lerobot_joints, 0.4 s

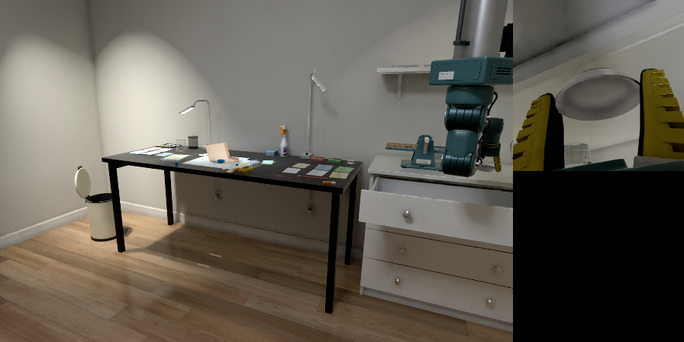R joints -25 0 66 56 2 -95 -3, 502 180 864, 40 23 -89, -48 88 1, 76. Torso joints 256. Base. Camera -1111 -680 1219, 42 87 -24, 90 -44 0
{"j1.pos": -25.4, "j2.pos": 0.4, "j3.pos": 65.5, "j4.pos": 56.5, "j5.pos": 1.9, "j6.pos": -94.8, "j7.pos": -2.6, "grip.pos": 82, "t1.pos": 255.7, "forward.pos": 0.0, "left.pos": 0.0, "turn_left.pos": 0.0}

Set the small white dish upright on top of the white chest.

{"j1.pos": -24.2, "j2.pos": 29.0, "j3.pos": 47.8, "j4.pos": 34.7, "j5.pos": 0.5, "j6.pos": -83.5, "j7.pos": -0.8, "grip.pos": 72, "t1.pos": 255.7, "forward.pos": -0.1, "left.pos": 0.1, "turn_left.pos": 0.0}
